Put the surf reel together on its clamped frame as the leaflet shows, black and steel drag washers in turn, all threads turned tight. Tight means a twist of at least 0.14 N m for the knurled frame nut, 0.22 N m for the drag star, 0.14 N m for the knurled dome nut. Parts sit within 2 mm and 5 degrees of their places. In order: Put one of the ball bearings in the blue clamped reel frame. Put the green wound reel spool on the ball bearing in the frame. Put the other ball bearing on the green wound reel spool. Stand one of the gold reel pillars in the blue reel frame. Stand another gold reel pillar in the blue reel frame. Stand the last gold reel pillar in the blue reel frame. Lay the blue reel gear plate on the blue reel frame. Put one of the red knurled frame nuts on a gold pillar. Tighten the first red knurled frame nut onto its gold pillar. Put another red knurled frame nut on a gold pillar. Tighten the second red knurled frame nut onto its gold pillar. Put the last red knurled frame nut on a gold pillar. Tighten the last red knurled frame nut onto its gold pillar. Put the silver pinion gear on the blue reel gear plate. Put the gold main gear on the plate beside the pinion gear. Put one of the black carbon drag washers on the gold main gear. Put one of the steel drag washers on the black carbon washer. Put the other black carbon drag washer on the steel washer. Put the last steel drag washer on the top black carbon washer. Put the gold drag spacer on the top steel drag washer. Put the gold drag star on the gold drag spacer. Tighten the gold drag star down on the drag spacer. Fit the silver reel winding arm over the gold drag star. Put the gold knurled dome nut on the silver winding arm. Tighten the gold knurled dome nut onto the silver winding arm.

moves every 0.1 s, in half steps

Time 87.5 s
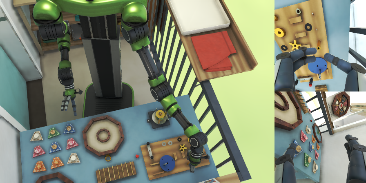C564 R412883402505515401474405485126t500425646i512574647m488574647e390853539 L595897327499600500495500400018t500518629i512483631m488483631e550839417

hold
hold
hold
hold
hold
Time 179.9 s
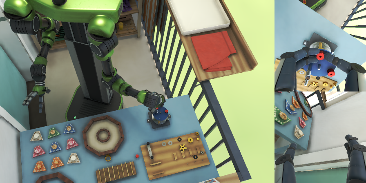C564 R354883408479514403471405492126t500425646i512574647m488574647e370853546 L549896413500600500579500562011t500517629i512489631m488488630e474874453

Lt500485491i500508494m500510494
L501500501500502500500
L500500500500516500500i500510494m500511494
L500500500501532499500t500486491i500511493m500513493
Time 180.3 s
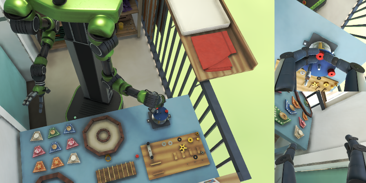C564 R355883408479514403471405492126t500425646i512574647m488574647e370853546 L549896413499600500581501558010t500515628i512489630m488488630e474874453

L500500500500544497500t500484490i500513492m500514492
L500500500500548497500
L501500501499550499500
L500500503500552500500t500484489i500514491
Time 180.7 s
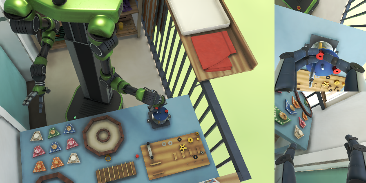C564 R355883408479514403471405492126t500425646i512574647m488574647e370853546 L549896413499600500593501536009t500515628i512488631m488489630e471874455

L499500501501552499500
L499500501501552499500
L499500501500552497500
L499500501500552497500
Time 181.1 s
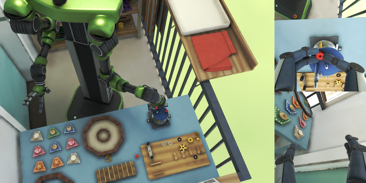C564 R355883408479514403471405492126t500425646i512574647m488574647e370853546 L549896412499600500600501509009t500515628i512488631m488489630e468874458

L499500501500554497500
L501500501500554497500
L501500501499554499500
L501500501499550499500
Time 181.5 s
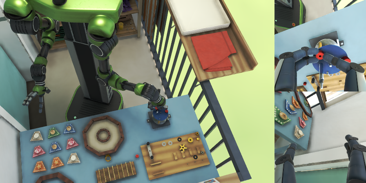C564 R354883408479514403471405492126t500425646i512574647m488574647e370853546 L549896412499600500598501480009t500514628i512488631m488489630e465874459

L500500503500536497500t500485491i500516490
L500500503500522497500
hold
hold
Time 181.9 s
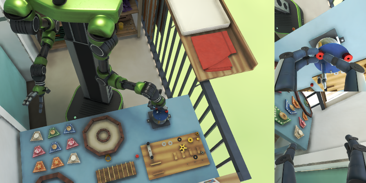C564 R354883408479514403471405492126t500425646i512574647m488574647e370853546 L549896412500600500595500468009t500514628i512488631m488490630e464874460

hold
hold
L500502500500500500500
hold
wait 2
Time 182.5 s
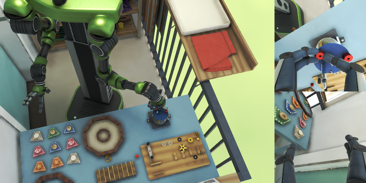C564 R355883408479514403471405492126t500425646i512574647m488574647e370852546 L549896412499600500595501468009t500514628i512488631m488490630e465874459

L500502500500500500500
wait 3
Lt500486492
Lt500493497i500508496m500506497
Lt500501500i500501500m500500501
Lt500502500i500498500m500498500
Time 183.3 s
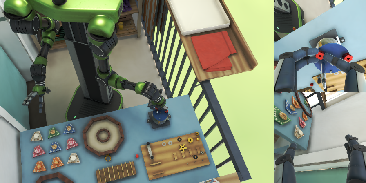C564 R355883408479514403471405492126t500425646i512574647m488574647e370852546 L549896412499600500595501469010t500516629i512487631m488489631e465874459

Lt500503500i500497500m500497500
Lt500503500i500496500m500495500
Lt500503500i500496500m500496500
Li500496500m500495500
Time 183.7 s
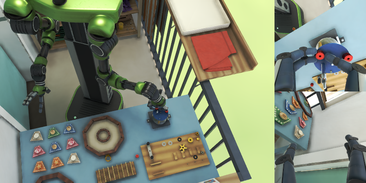C564 R355883408479514403471405492126t500425646i512574647m488574647e370853546 L549896412499600500595501468018t500519629i512484631m488485631e465874459

Lt500500501m500496500
hold
Lt500500501
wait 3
L500500503500480497500t500501500m500499500
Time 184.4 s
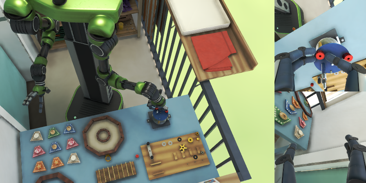C564 R355883408479514403471405492126t500425646i512574647m488574647e370853546 L549896412499600500595501468021t500519630i512481631m488482631e465874459

L500500503500458497500
L500500503500442497500
L501500501501436499500
L501500501500436500500
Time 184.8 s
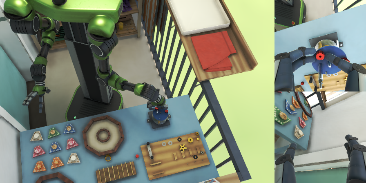C564 R354883408479514403471405492126t500425646i512574647m488574647e370853546 L549896413500600500600500493022t500520630i512481631m488481631e466874459

L501500501500440500500
L501500501500442500500
L501500501501446499500
L500502500501462499500
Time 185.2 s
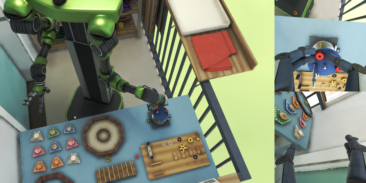C564 R355883408479514403471405492126t500425646i512574647m488574647e370853546 L549896413501600500597500525022t500520630i512481631m488481631e469874457

hold
L500502500
hold
hold
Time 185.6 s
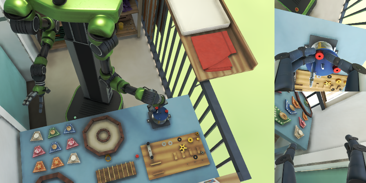C564 R355883408479514403471405492126t500425646i512574647m488574647e370853546 L549896413501600501594499534022t500520630i512481631m488481631e470874456

Lt500496500i500505500m500505500
Lt500495500
Lt500495500i500505500m500505500
Lt500495500i500505500m500506500
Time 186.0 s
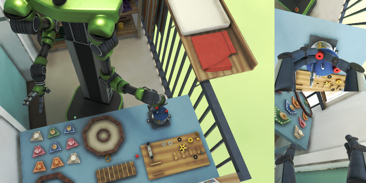C564 R355883408479514403471405492126t500425646i512574647m488574647e370853546 L549896413501600501594499534013t500516630i512486631m488485631e470874456

Lt500495500i500505500m500506500
Lt500500499i500505500m500500499
Lt500496497i500503498m500504497
Lt500489492i500508494m500509494
Lt500485490i500510493m500511494
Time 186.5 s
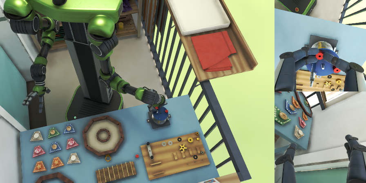C564 R354883408479514403471405492126t500425646i512574647m488574647e370853546 L549896413501600501594499534010t500514629i512488631m488487631e470874456

hold
L500500500500502500500t500487492
L500500500500514500500t500486491i500512493m500512494
L500500500500530500500t500484490i500513492m500514493
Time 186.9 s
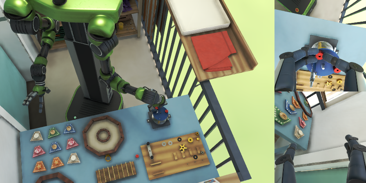C564 R355883408479514403471405492126t500425646i512574647m488574647e370853546 L549896413500600500595500531009t500514629i512488631m488487631e470874456

L500500500500542500500t500483488i500514491m500515492
L500500500501548499500
L500500500501550499500
L500500500500550497500
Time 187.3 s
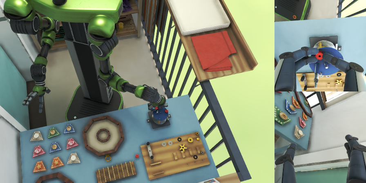C564 R355883408479514403471405492126t500425646i512574647m488574647e370853546 L549896413500600500600500503009t500513628i512487631m488487631e467874458

L500500500500540497500
L499500501500532497500
L499500501500524497500
L499500501501520499500t500483489i500516490
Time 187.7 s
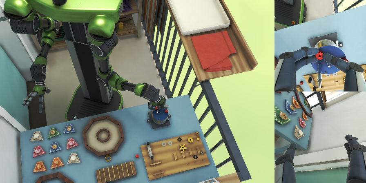C564 R355883408479514403471405492126t500425646i512574647m488574647e370853546 L549896413500600500599500489009t500513628i512487631m488487631e466874459

L499500501501518499500
L499500501500518500500
L499500501499518499500
L499500501499518499500
